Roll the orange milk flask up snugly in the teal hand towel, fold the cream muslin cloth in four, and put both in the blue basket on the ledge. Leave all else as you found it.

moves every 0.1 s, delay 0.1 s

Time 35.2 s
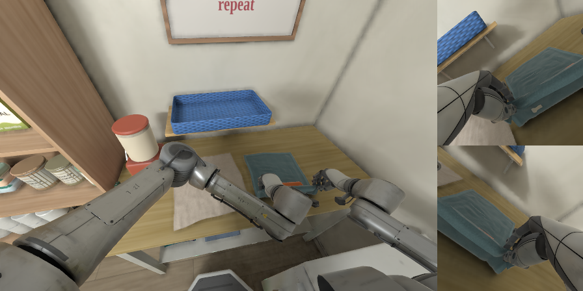C543 R609643340504599515492485599000t518549634i526565635m506562636r489559632e644592226 L551643336501599515508515401000t519446632i524429635m506433635r489434632e466580318

R497508530497500501500t505536479 L497508530497500500500t503471482
R497510529496500501500t505536479 L496511529496500500500t503471482
R497514528495500501500t505536479 L496514527495500500500t503471482
R497518525494500501500t505536479 L497519524495500500500t503471482
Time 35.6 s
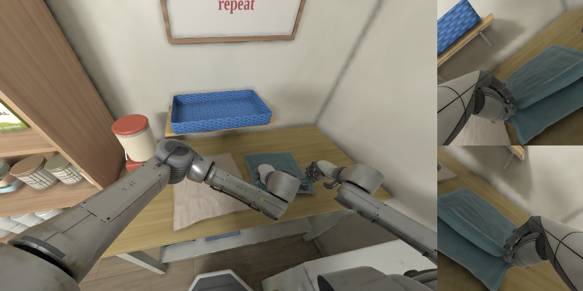C543 R608647351502599510492490599000t518549634i526565635m506562636r489559632e644594241 L551646347500600510508510401000t519446632i524429635m506433635r489434632e464580318

R497521520494500502500t505536479 L498522520494500500500t503471482
R498520514495500502500t505536479 L498521514494500500500t503471482e505506496
R499516509496500501500t505536479 L498517509496500499500t503471482e504505497
R499508503t505536479 L498509503498500499500t503471482
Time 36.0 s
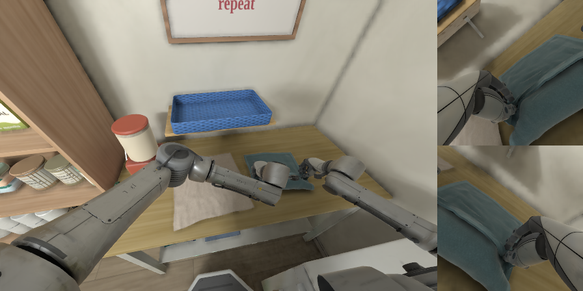C543 R607655359500600501492499600000t518549634i526565635m506562636r489559632e642596251 L550655354500600501508501400000t519446632i524429635m506433634r489434632e466582317

R499502499t505536479 Lt503471482
Rt505536479 Lt503471482
Rt505536479 Lt503471482
Rt505536479 L499501498t503471482
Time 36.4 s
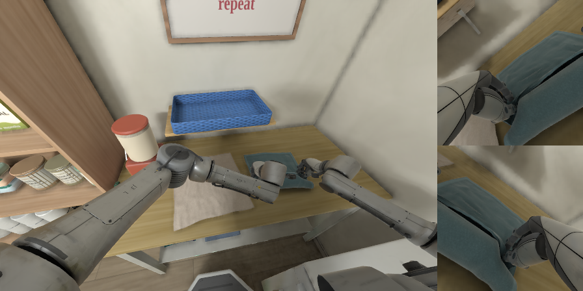C543 R607657359500600500492500600000t518549634i526565635m506562636r489559632e641597252 L550656355501600500508500400000t519446632i524429635m506433634r489434632e465582317

Rt504534480i496482493m500487494 Lt503472483
Rt502520489i497488496m500493496r500503500 Lt501486492i499513497m500506498r500499500
Rt499497498i498498499m501501499r500508500 Lt498508500i500507500m501501500r500498500
Rt497485500i499503501m501506500r500509500 Lt496520503i500503501m501498501r500497500
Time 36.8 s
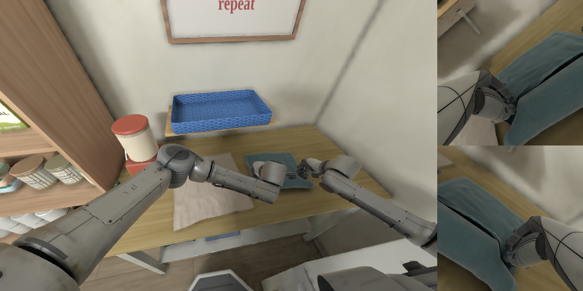C543 R607657359500600500492500600000t518548634i526565635m506562635r489560631e641597252 L550657355501600500508500400000t519447632i525429635m506433634r489433632e466583317

Rt497483501i499504501m501508501r500508500 Lt496522502
Rt497484501i500504501m500507500r500504500 Lt496520502m500497501
Rt499493500m500502500 Lt499508500m500499500
Rt500499500 Lt500501500
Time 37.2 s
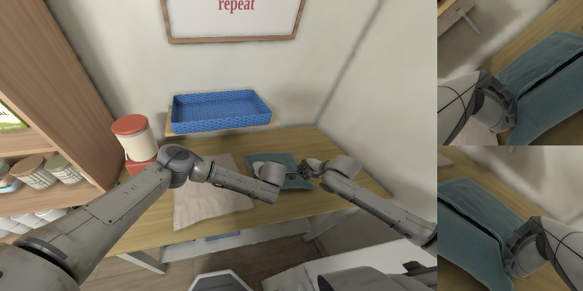C543 R607657359500600500492500600022t515531634i525569635m507570635r489569631e641597252 L550657355500600500508500400022t515470634i525432636m507431635r489431632e465583317

R499499502t500499500i500502500m500501500r500503500 L499499501t500497500
R499502510502500502500t499497500i500504500m500504500r500505500 L498501507500501499500
R498498514505501504500 L497500511500502497500
R499481511508502506500 L497492513500504494500t500499500
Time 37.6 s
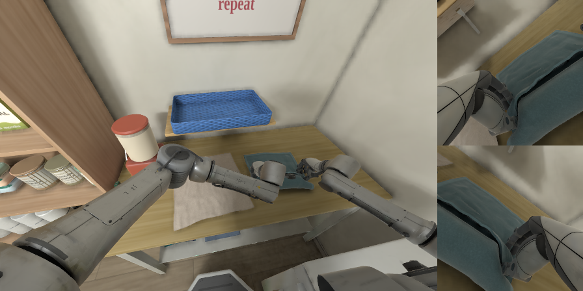C543 R607657363497600503493497600028t515528634i525573636m507573635r489573632e640599253 L550657358502600500507500400021t515468634i525432636m507431635r489431632e464583317

R498465502510502508500 L496479510500505491500
R493461488511502510500 L496465503500505490500e475485511
R485470475512502510500 L493461495500505490500e470484511
R477491463512502510500 L484470486500506489500e458493508
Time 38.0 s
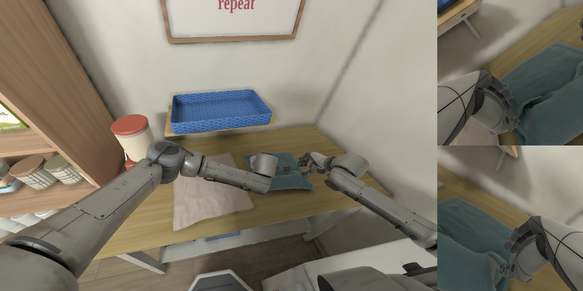C543 R605645362487598516496483598029t515528634i525573636m507573635r489574632e641599242 L549648360513599499500499400020t516468634i525432636m507431635r489431632e453578321

R472508456511502510500 L473482478500506489500e448503504
R469515453511502509500 L466493473499506489500e444510498
R469516453511502509500 L464500471499506490500e445514493
R470516455510502509500 L467502473499505491500e452515490
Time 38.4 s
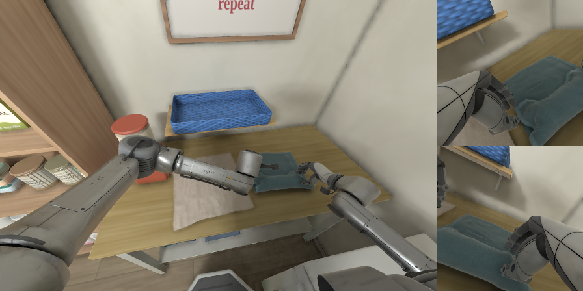C543 R594647346475591532503467594029t515528634i525573636m507573635r489574632e628614217 L539641351528596498492500400020t516468634i525432636m507431635r489431632e431581321

R474514460509502508500 L473503476499504493500e461512490
R479511469507501506500 L480502482499503495500
R486508479504500504500 L486502488499503497500
R493504489502500502500
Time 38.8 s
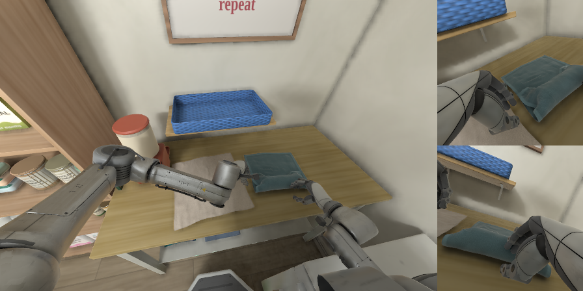C543 R584652332467584544508457590029t515528634i525573636m507573635r489574632e614620201 L530642343537593495486500401020t516468634i525432636m507431635r489431632e418585318

hold
hold
hold
Rt500501500i500502500
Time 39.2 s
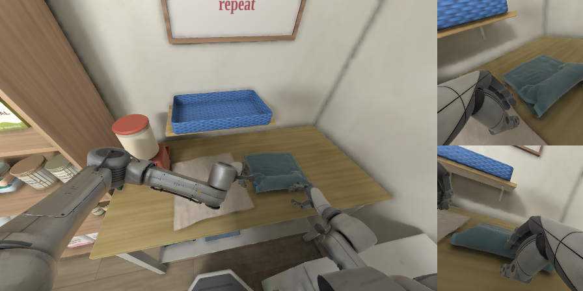C543 R583653330466583544509456589029t515528634i525573636m507573635r489574632e612620199 L529642342537593494485500401020t516468634i525432636m507431635r489431632e417585318

Rt502513500i501515501m500509503r500502500
Rt506535495i503546494m500537504r499513502
Rt511559481i503565481m499562496r497544499
Rt514564467i502557476m498572480r494571481
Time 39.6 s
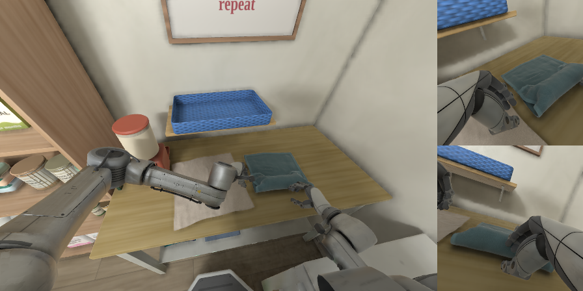C543 R583653330466583544509456589035t518548633i527603635m507596640r488582633e612620199 L529642343537593494485500401020t516468634i525432636m507431635r489431632e417585318

Rt510546470i501537475m498557471r493566472
Rt505521484i501516486
Rt501504497i501509491m500513488
Rt501503498r500503496
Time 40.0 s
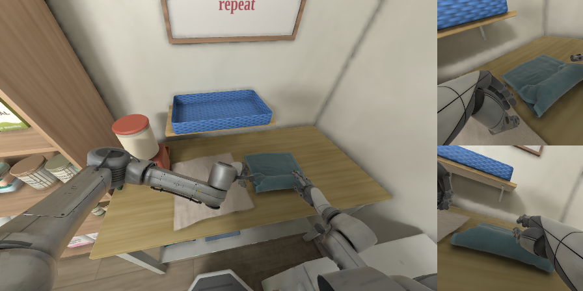C543 R583653330466583544509456589039t530602604i529652608m505664612r481655608e612620199 L529642342537593494485500401020t516468634i525432636m507431635r489431632e417585318

R499501500m500501499
R499506501m500501499
R499511503m500499500
R499514503m500500499
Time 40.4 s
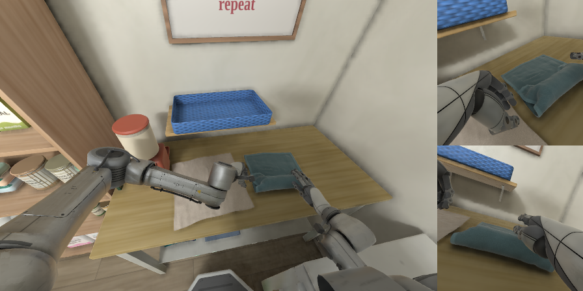C543 R583655331466583544509456589039t530605601i529655605m505667610r481656605e612621200 L529642343537593494485500401020t516468634i525432636m507431635r489431632e417585318

R498513503
R498511503m500500499
R499509502
R500508502
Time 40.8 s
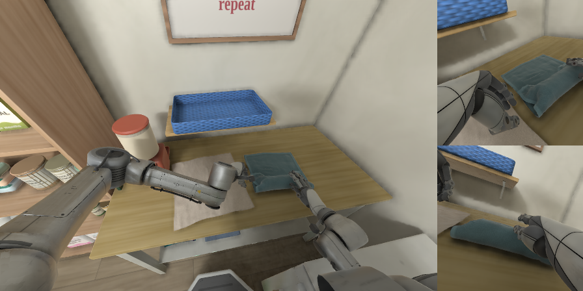C543 R583660333466583544509456589039t530605601i529655605m505665610r481656605e610623202 L529642342537593494485500401020t516468634i525432636m507431635r489431632e417585318

R499508502
R499508502m500500501
R499507504
R498503511r499500501
